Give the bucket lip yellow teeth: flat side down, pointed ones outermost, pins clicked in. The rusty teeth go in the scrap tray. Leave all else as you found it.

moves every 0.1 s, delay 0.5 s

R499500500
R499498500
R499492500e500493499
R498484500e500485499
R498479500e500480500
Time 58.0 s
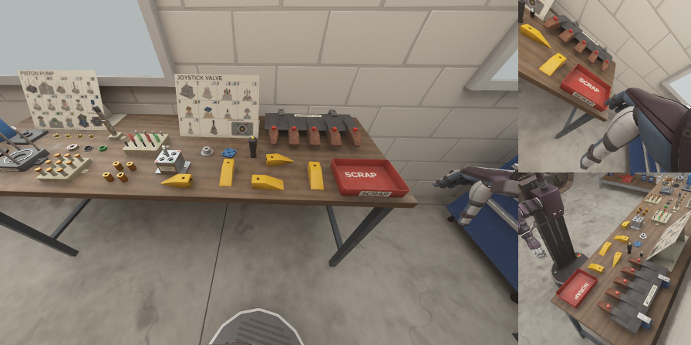C546 R602577303500600500525500597081t513490603i518589604m503590605r489590602l476588586e616547217

R499474500e500478500
R499473500e500477500
R499476500e500478500
R499477500e500478500
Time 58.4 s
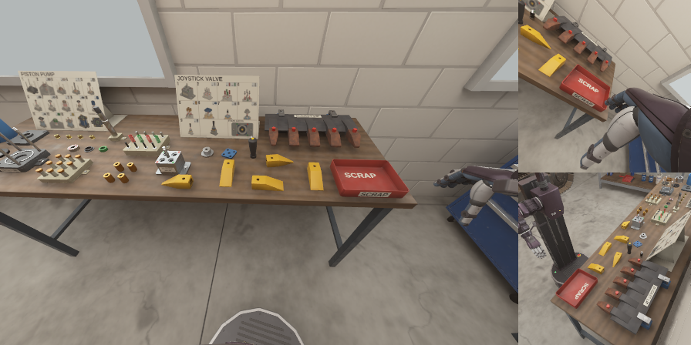C546 R602577303500600500525500597081t513490603i518589604m503590605r489590602l476588586e616548217

R499477500e500478499
R499477500e500478499
R499478500e500478499
R499478500e500478499
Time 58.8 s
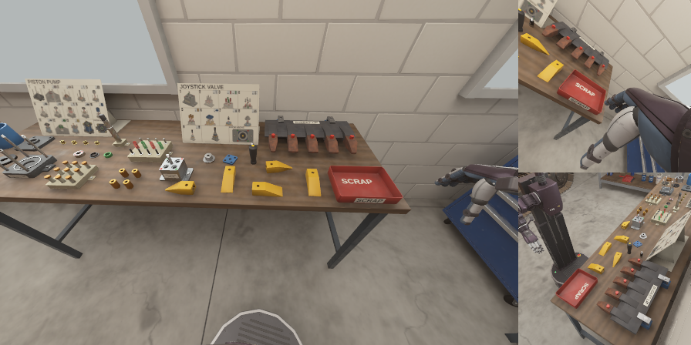C546 R602576303500600500525500597081t513490603i518589604m503590605r489590602l476588586e616546217

R499479500e500479499
R498485500e500482499
R498493500
hold
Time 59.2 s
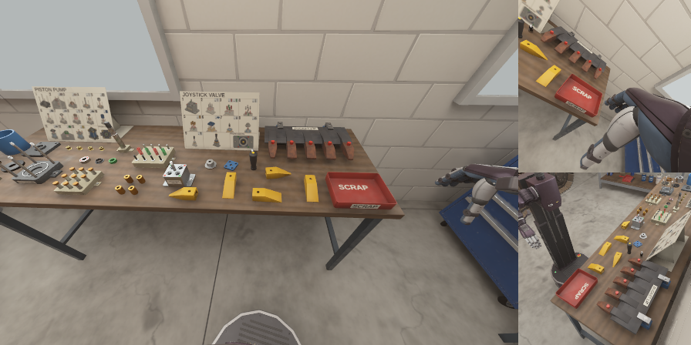C546 R602576303500600500525500597081t513490603i518589604m503590605r489590602l476588586e616546217

hold
R499498501
hold
hold
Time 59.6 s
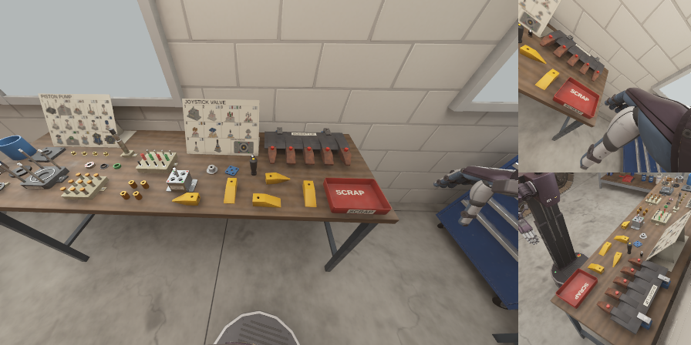C546 R602578303500600500525500597081t513490603i518589604m503590605r489590602l476588586e616547217

B504500500
B512501499
B523502498
B533502497
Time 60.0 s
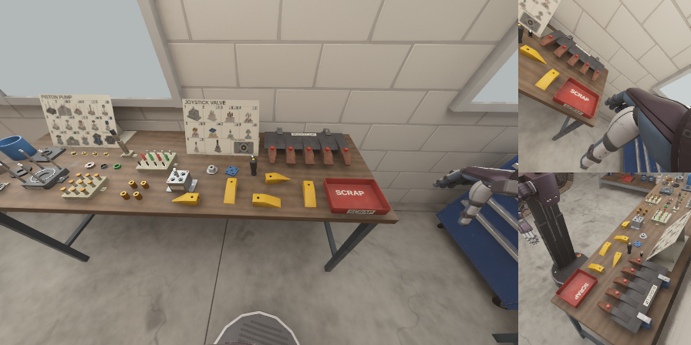C546 R602577303500600500525500597081t513490603i518589604m503590605r489590602l476588586e616547217

B543502496
B551503495
B557504494
B561504494
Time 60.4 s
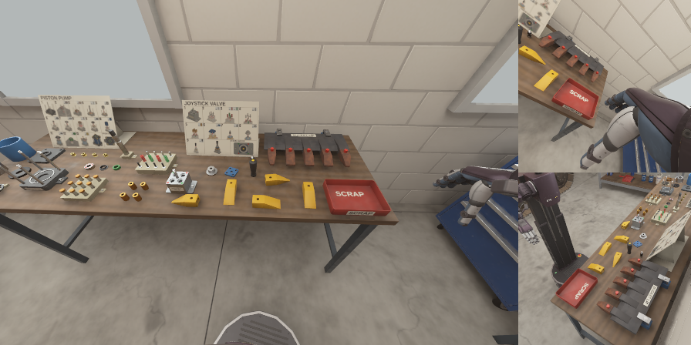C545 R602577303500600501525500597081t513490603i518589604m503590605r489590602l476588586e616547217

B564504494
B563504494
B562504494
B559504494
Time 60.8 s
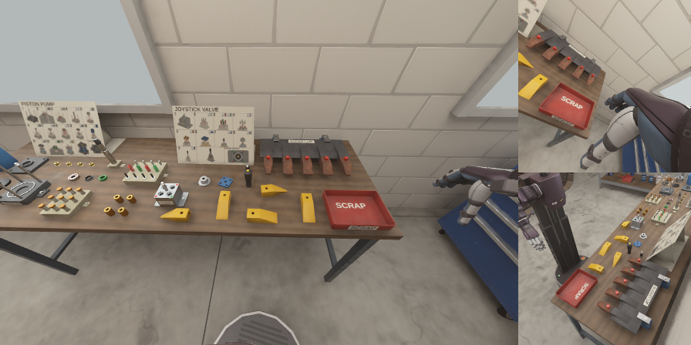C546 R602577303500600500525500597081t513490603i518589604m503590605r489590602l476588586e616547217

B555503495
B547503496
B539502497
B529502497
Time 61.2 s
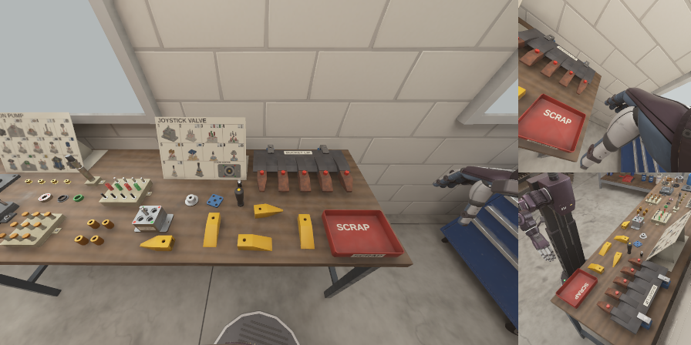C546 R602577303500600500525500597081t513490603i518589604m503590605r489590602l476588586e616547213

B518501498
B508501499
hold
hold
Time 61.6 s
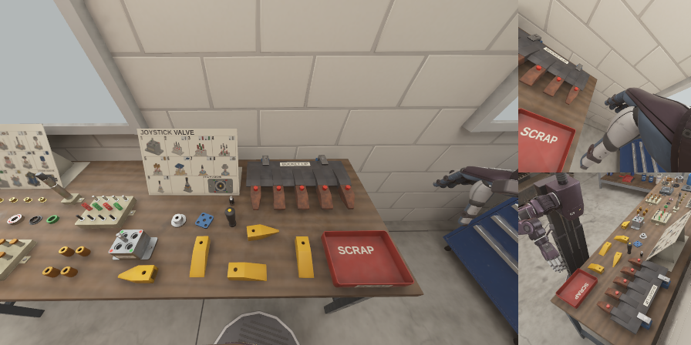C546 R602578302500600500525500597081t513490603i518589604m503590605r489590602l476588586e616546214

hold
hold
hold
Ri499500500m500496500r500499500
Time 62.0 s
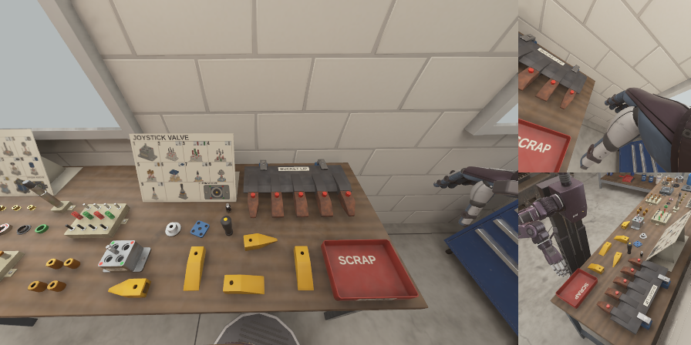C546 R602577302500600500525500597081t513490603i518589604m503590605r489590602l476588586e616547216

Ri498500500m500476497r500485501l500495502
Ri496500500m501455480r501459492l503472506
Ri496500500m502456466r502448467l506450491
Rm501475463r502464458l505453466
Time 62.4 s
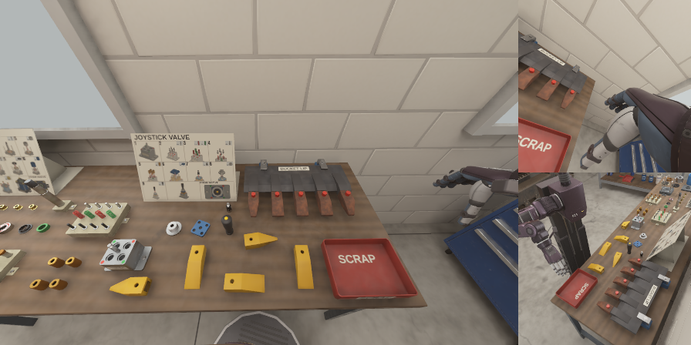C546 R602577303500600500525500597081t513490603i518589604m503590605r489590602l476588586e616546217

Rr501487465l501476462
Rl501496477
Rr500500494l501501493
Rl501500497
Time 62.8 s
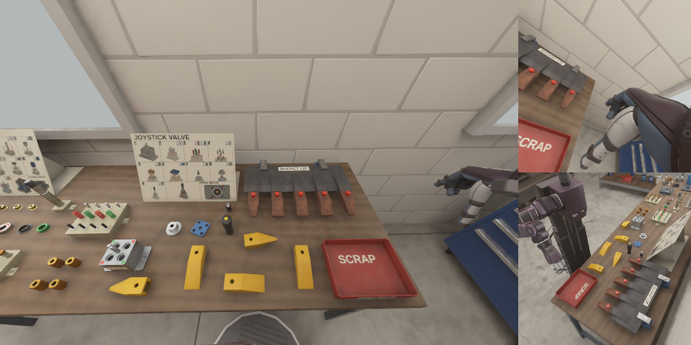C546 R602577303500600500525500597068t513490603i515589604m504552593r490558599l478568591e616547217

R497500500500500501500
R494500501500501504500
R489500503500503508500
R484500505500505513500l500501499
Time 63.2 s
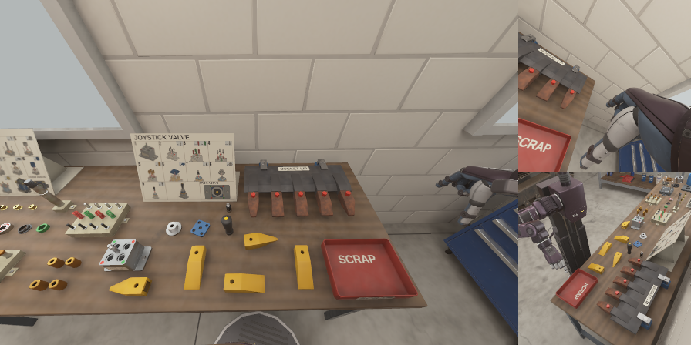C546 R602577303500600500525500597060t513489603i513588604m505537563r491534557l482532553e616547217

R479500506500507518500
R474500507499509522500
R468498508497511527500
R464495509496513532500
R462491510494516536500
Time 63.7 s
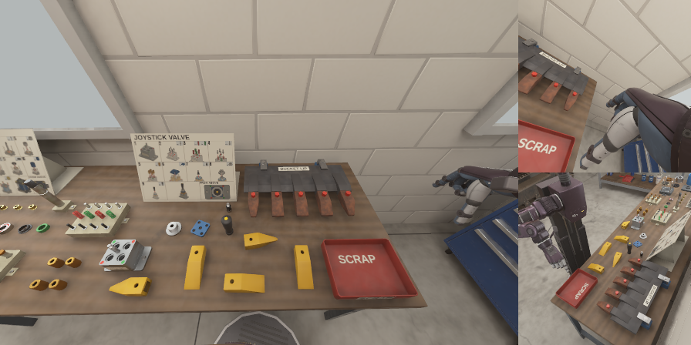C546 R600577303493600500527502596060t513489603i513588604m505537563r492534556l482532551e616546217

R461487512491518540500
R460483514487520544500
R462480517482523548500
R465477520478525551500
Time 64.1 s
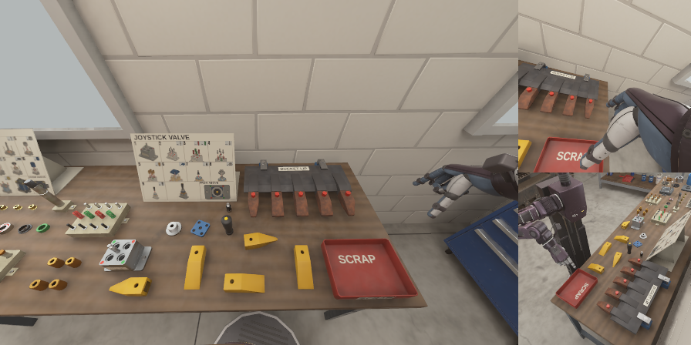C546 R586577307456590501538517591060t513489603i513588604m505537563r491534556l482533550e616544221

R470474523473527553500e499503517
R476474527467527555500e499506519
R482476530462527558500
R489480533457527560500
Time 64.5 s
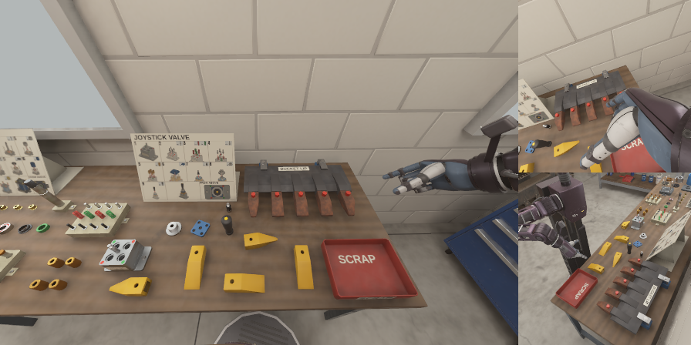C546 R570571312417556508541550576060t513489603i513588604m505537563r491534556l482533550e616543225

R495486535453526562500
R500492536450525563500
R504499534449524564500
R506505530448523565500
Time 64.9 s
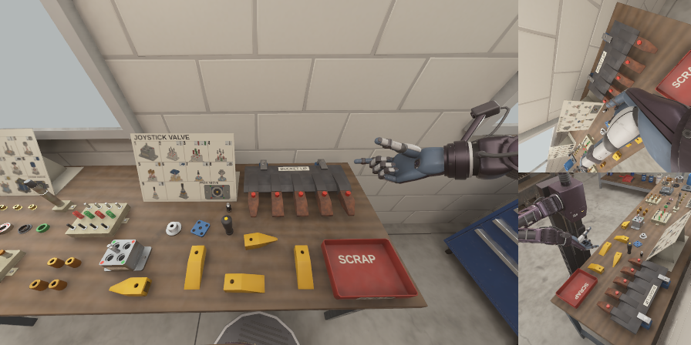C546 R557558323407491536504594535060t513489603i513588604m505537563r492534556l482533550e616543234

R507513525446522566500
R505521520446521566500
R500526514445522565500
R494528510448521559500
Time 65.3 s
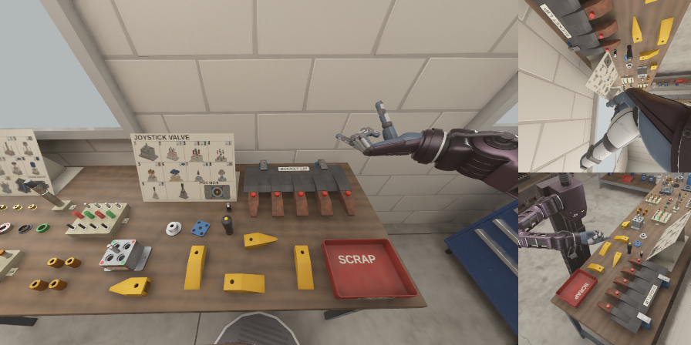C546 R557551342464471589418555485060t513489603i513588604m505537563r491534556l482533550e614546244

R483533509453519545500
R467545514461512520500e483511537
R454552519475499493500e474515547
R447554517486488479500e468522548
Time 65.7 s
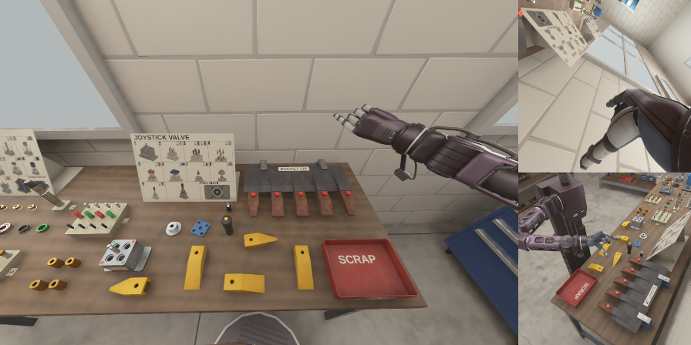C546 R561560353497535593411456514060t513489603i513588604m505537563r491534556l482533550e612550250

R446551511492482476500e466523542
R448546503494479479500e465523536
R447541496494478482500e464523531
R449536491495478485500e465523525
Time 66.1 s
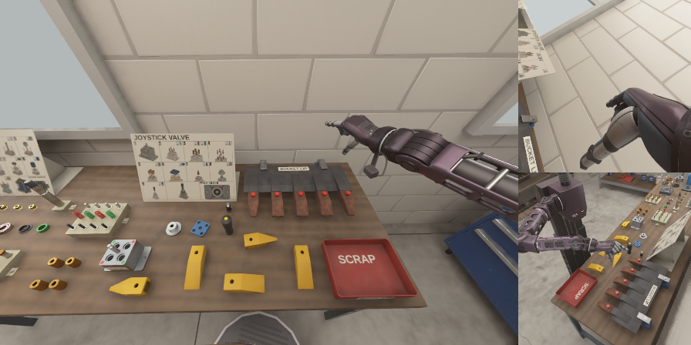C546 R554575356485578560449442563060t513489603i513588604m505537563r491534556l482533550e608553260

R451532489496478487500e465522521
R454527487496478490500e467520517
R458522485496480493500e471518512
R463518484497482495500e474516509
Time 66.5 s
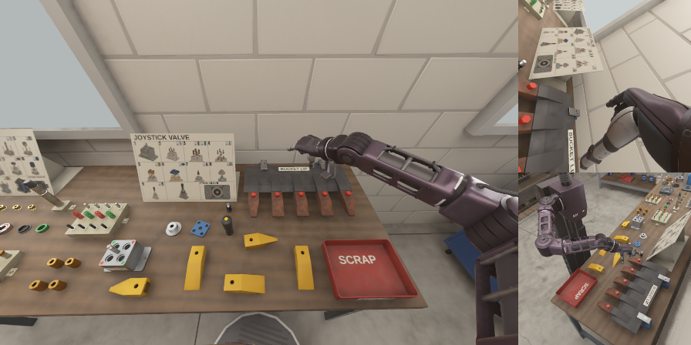C546 R532598360500590544421473555060t513489603i513588604m505537563r491534556l482533550e593563278

R469514486498485496500e478511507
R476510488499488498500e483508505
R482507491499491499500e488506503
R488504494499495499500e492504502
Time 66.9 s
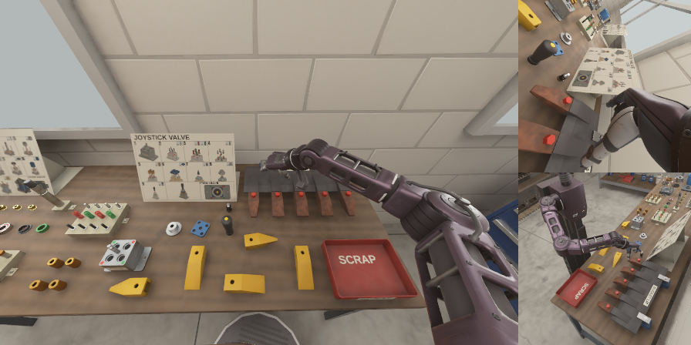C546 R511613356504592538404493527060t513489603i513588604m505537563r491534556l482533550e579572288

R494501496
R498500498500499500500
R499499499
hold
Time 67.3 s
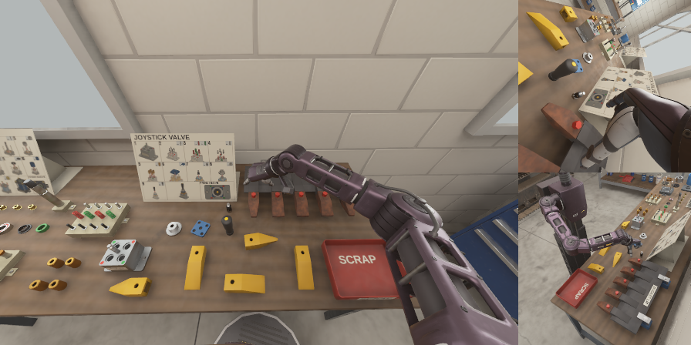C546 R498620350501594535400499504060t513489603i513588604m505537563r491534556l482533550e569578291

hold
hold
hold
hold
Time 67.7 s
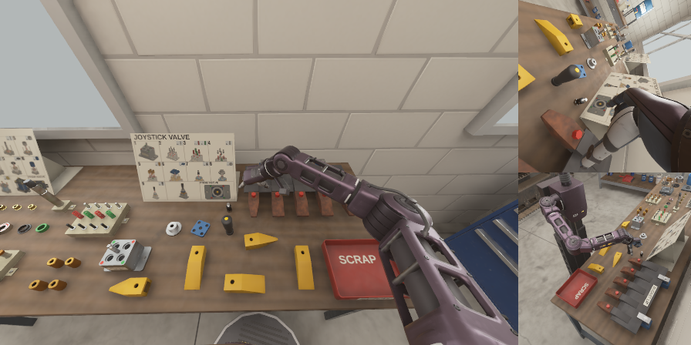C546 R495621349500594534400500499060t513489603i513588604m505537563r491534556l482533550e567579292

R498500498
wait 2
R499499499
R499500500t500505501i500495501
R499507504t500512501i500488501
R499516508t500515501i500488500
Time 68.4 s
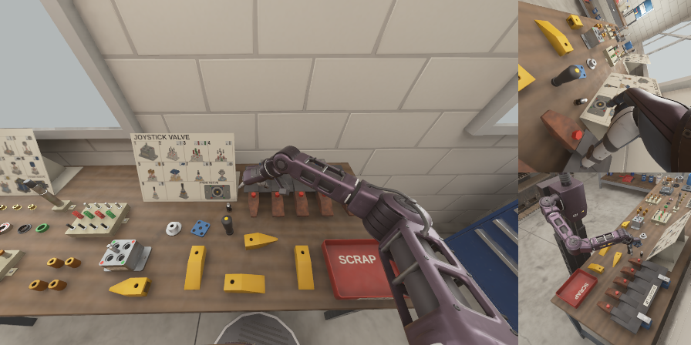C546 R494621348499594534400500499060t513489603i513588604m505537563r491534556l482533550e567579292

R499525512t500512500i500492499
R499529514t500512500i500491499
R499525512t500512500i500488500
R499518508501501500500t500512500i500488500
R499509504t500504500i500495500m500500499r500500499
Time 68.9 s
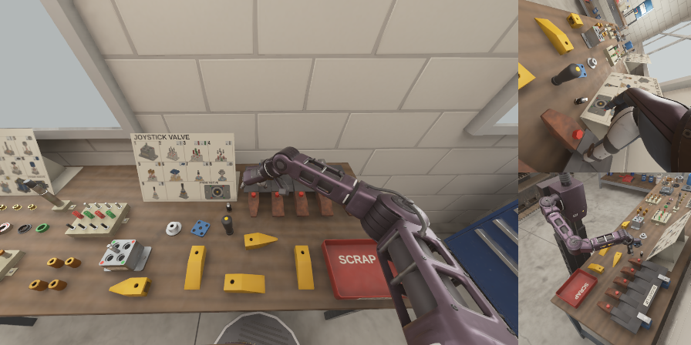C546 R495624351499594534400500499043t513501605i513575606m505537563r491534556l482533550e565580292

Rt501520495i502480495m500500497r500500498l500500498
Rt500503500i500498500m500499500r500501500l501500500
Rt501514496i502485496m500500499r500500499l500500499
R498501499t500493502i499508502m500500501r500500501l500500501
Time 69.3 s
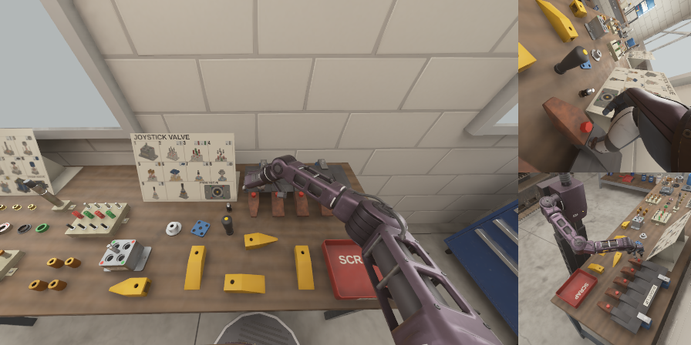C546 R495635356499594534400500499022t513515605i513563605m505537563r491534556l482533550e558585292

R498508499
R499515499t499498502i498502502
R499516499t499505500i499497500
R499513499i500495500
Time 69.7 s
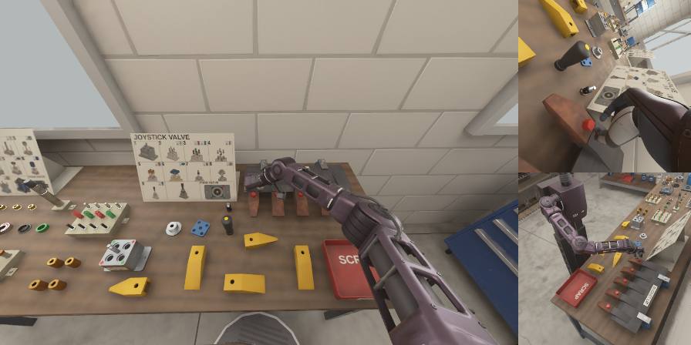C546 R495635356499594534400500499006t513526603i514552604m505536562r492534555l482533549e558586292

R499508499t500506500i501495500
Rt500501500i500499500
Rt502518493i503482493m500500499r500500499l500500499
Rt505534481i507467480m500500497r500500497l501500498
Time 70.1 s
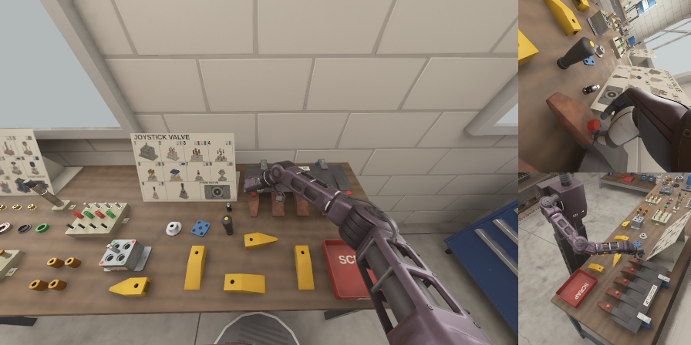C546 R494640356499594534400500499010t513523605i513555606m505537562r492534556l482533550e557587291

Rt508543470i510460469
Rm500500497r500500498l501500498
Ri510460469m500500497r500500498l500500498
Rt507541472r500500498
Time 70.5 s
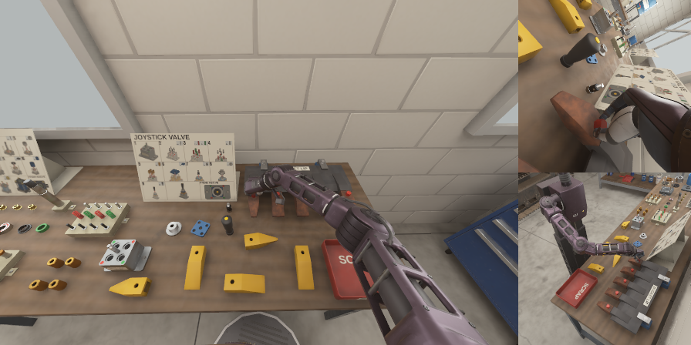C546 R494643356499594534400500499006t512527605i513552606m505537562r492534556l482533550e555589291

R498499499t507539473m500500497r500500498l500500498
hold
Rm500500498r500500498l501501498
R498496499m500500498r500500498
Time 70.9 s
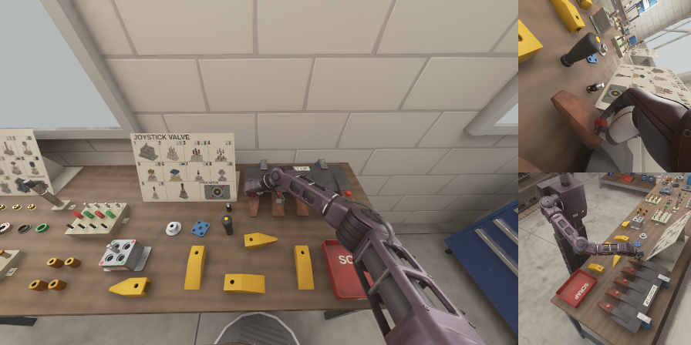C546 R494643356500594534400500499002t513530603i513552605m505537558r492534553l483533548e555589291

R498490499
R498485499i510457468m500501498r500501498l500500499
R498481499
R498484498
hold
R499493498
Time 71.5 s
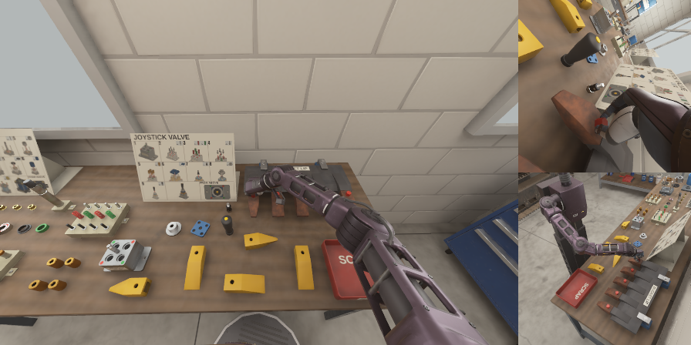C546 R495643356500594534400500499001t512531603i513553605m505537554r492534549l483534545e555589290

hold
hold
R500499499t507536475i510455466r500501499l500501499
R499486498t506530482i509460476
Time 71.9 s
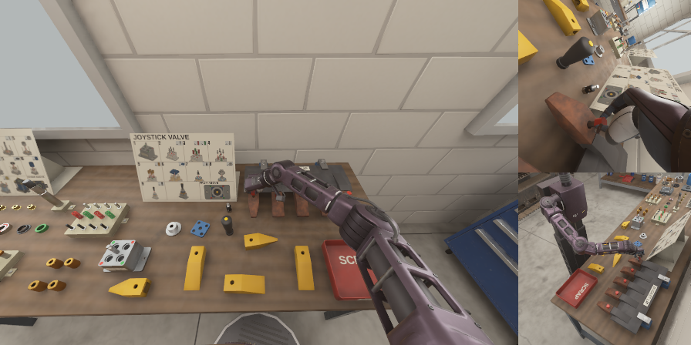C546 R494637356499594535400500499002t513531603i513553605m505538552r492534548l482534544e557587291

R499473496t505524488i507465483e508486505
R499470485t503517493i505472489r499501499e516486502
R499479473t502513495i504477492e524490496
R498490458t502513495i503482493
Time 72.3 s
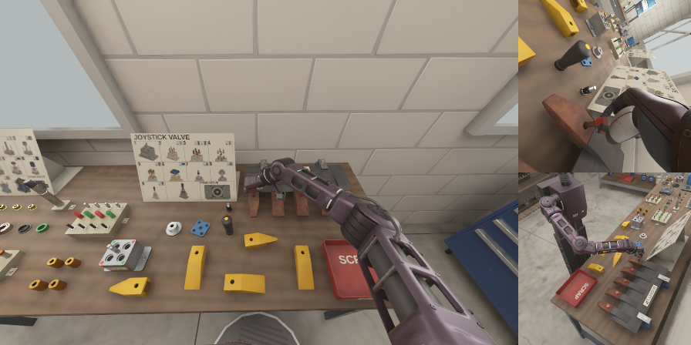C546 R494636356500594535400500499001t512533602i513555605m505538552r492534548l482534544e557586291

R498498447t502513496i503485495r500501500
R497503442499499500500t501512496i502487495
R497506443t501511497i502488496
R497516448t501510497i501489496
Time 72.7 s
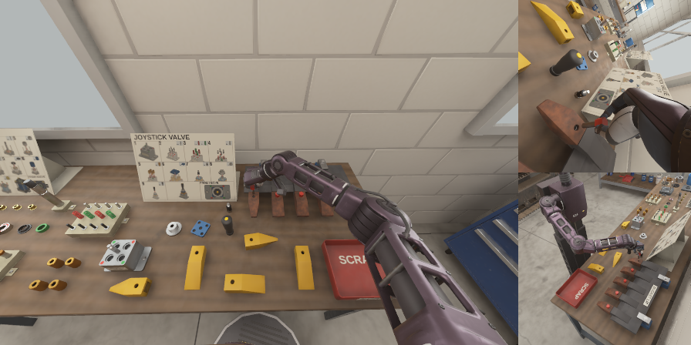C546 R494626352500594535400500499003t513529604i513552605m505538552r492536546l482535543e565581291

R497525456
R497529471t501510497i501490497
R498526487t501509497
R499517496
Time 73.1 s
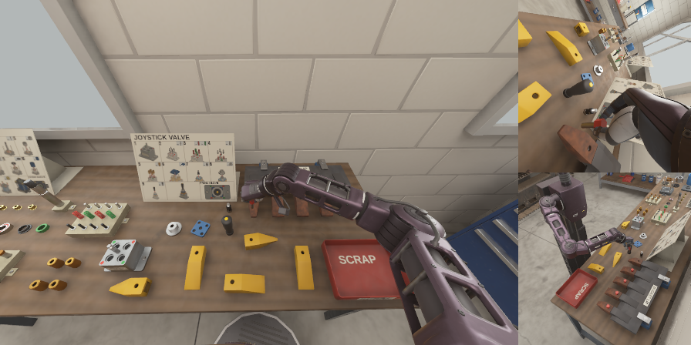C546 R493625333500594535400500499004t513528604i513552605m505538552r491536546l482535543e574583287

Ri502490497
hold
Ri501491497
R499500500i501491497
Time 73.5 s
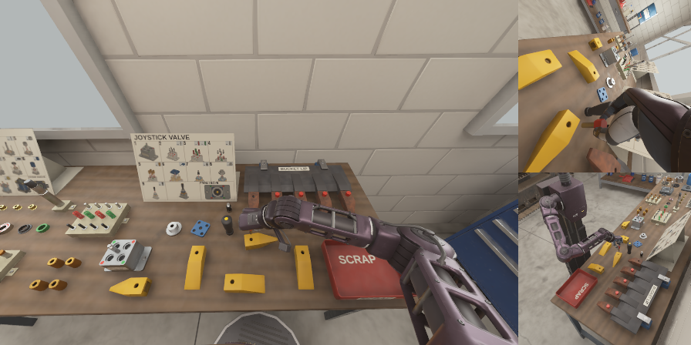C546 R493634315499594534400500499005t513527604i513552605m505538552r491536547l482535543e578592280

R499504500
R500509499
R501508499
R500505500
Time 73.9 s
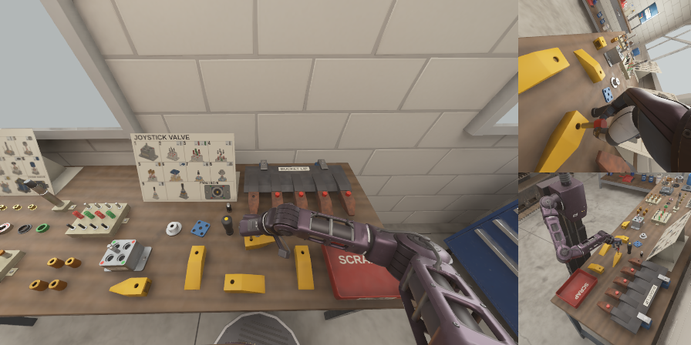C546 R493639314499594534400500499005t513527604i513552605m505538552r491536547l482535543e578594278

R498503500
R497502500
R497502499
R498502498
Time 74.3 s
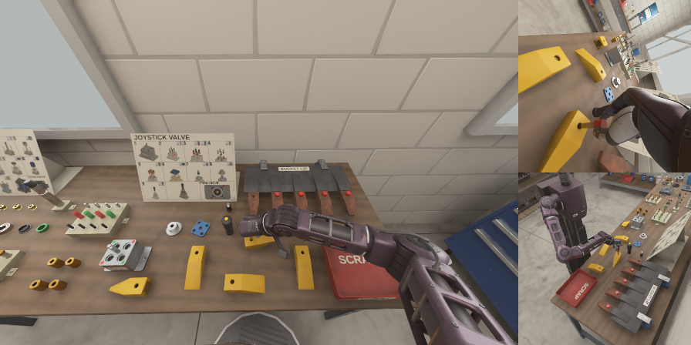C546 R493641314499594534400500499005t513527604i513552605m505538552r491536547l482535543e578595277

R500504499
R500505500
R500504500
hold
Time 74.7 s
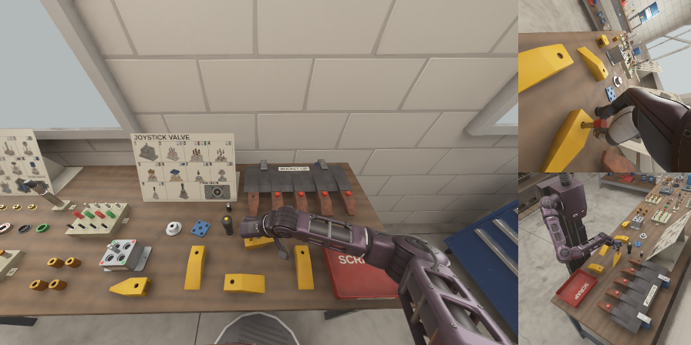C546 R493642314499594534400500499005t513527604i513552605m505538552r491536547l482535543e577595277

hold
hold
R499505500
R499511499
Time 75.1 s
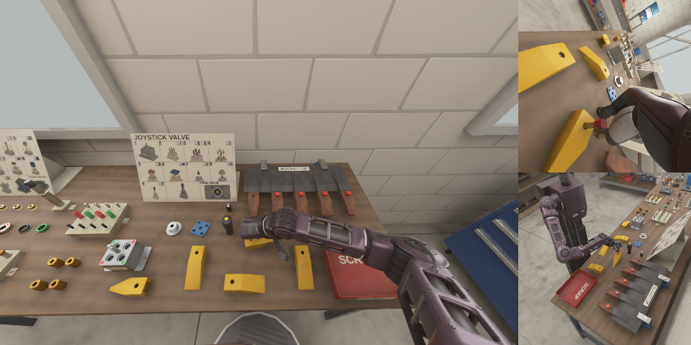C546 R493644314499594534400500499005t513527604i513552605m505538552r491536547l482535543e577596277

R498513499
R499512500t501506498i501493498
R499507500t500502500i500498500
Rt500499500i500501500
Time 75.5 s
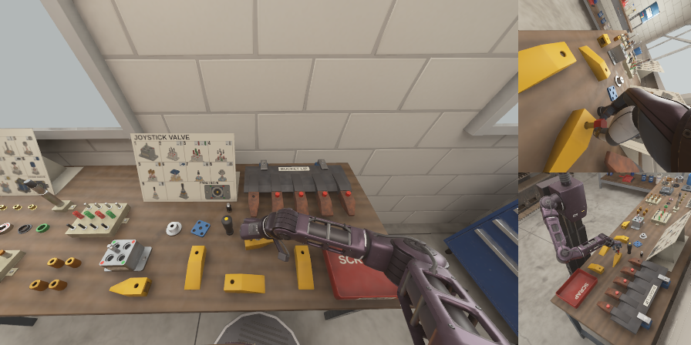C546 R493645314499594534400500499005t513527604i513552605m505538552r491536547l482535543e577596276

Rt500497500i500503500
Rt500495500i500505500
Rt500494500i500506500m500499504r500498503l500500502
Ri500504500m500499505r500499503l500499502
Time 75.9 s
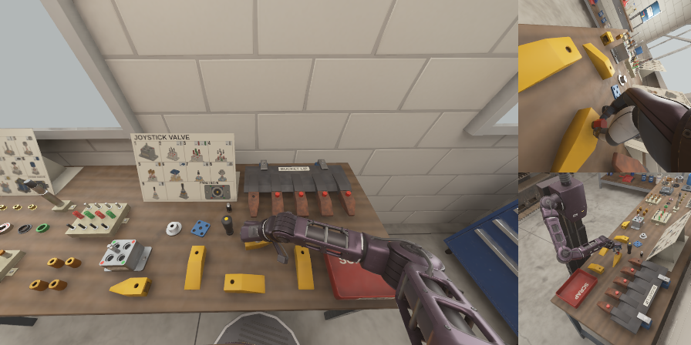C546 R493650314499594534400500499005t513527604i513552605m505538552r491536547l482535543e576599275

Rm500500506r500498506l501498505
R499499500m500500505r500500504l500499502
R499492499m500500502r500500502l500500501
R499485499m500500502r500500502l500500501
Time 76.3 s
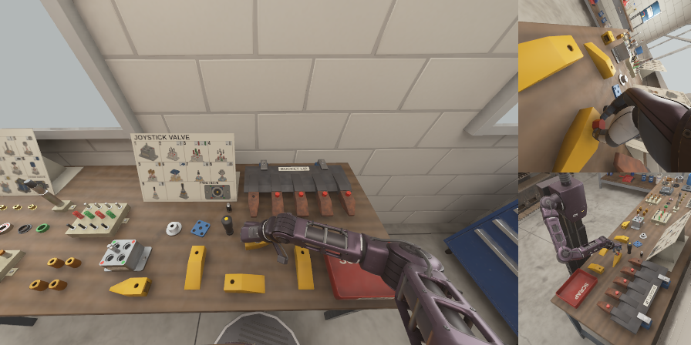C546 R493650314499594534400500499010t513524604i513555605m505538552r491536547l482535543e576599275

R499483500m500500502
R499485500
R499491499m500500502r500500502l500500501
R499497500l500500501
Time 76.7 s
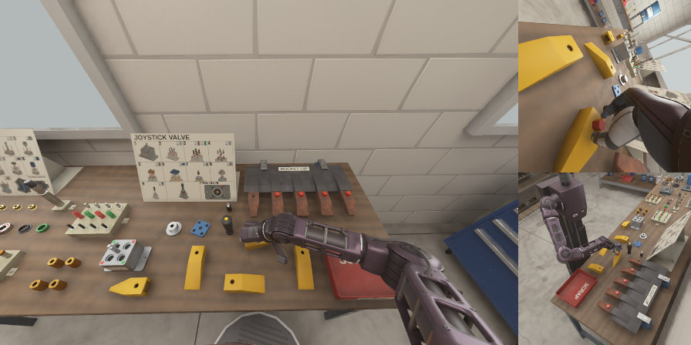C546 R493650314499594534400500499016t512520604i513559605m505537559r492534552l482533547e576599275

Rl500500501
Rl501500501
R499500499
Rl500500501
